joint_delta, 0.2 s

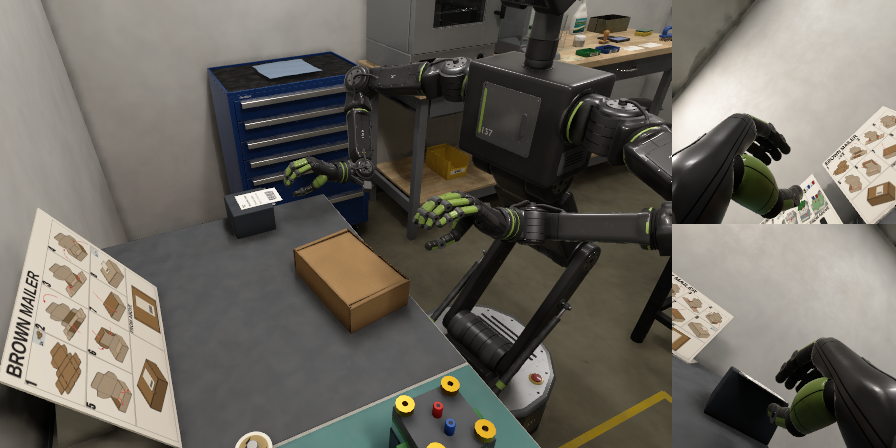R joints 70 68 -122 113 -56 -81 135, 510 -343 83, 89 -12 -44, 43 -6 90, 26, tips 15 26 125, 21 67 126, 4 67 126, -13 68 122, -27 70 110. L joints 88 65 -118 132 -52 -69 110, 505 188 237, 95 -11 -31, -28 24 -93, 40, tips 15 -20 124, 21 -75 125, 4 -74 125, -12 -75 122, -28 -77 109. Torso joints 421. Base. Camera 964 651 687, -42 -71 -56, -85 53 -3

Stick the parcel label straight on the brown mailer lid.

R500498501499502500498499i500500500m500500500r500500500l500500500 Lt500500500i500500500m500500500r500500500l500500500 B500500500
